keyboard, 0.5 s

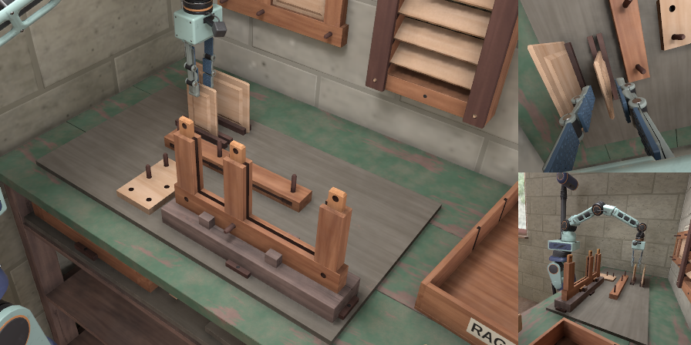R -123 720 1229, -1 100 0, -61 -1 -79, 36. Base. Camera 878, 1 62 78, 100 -2 0

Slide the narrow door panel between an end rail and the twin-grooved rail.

> f30 s1
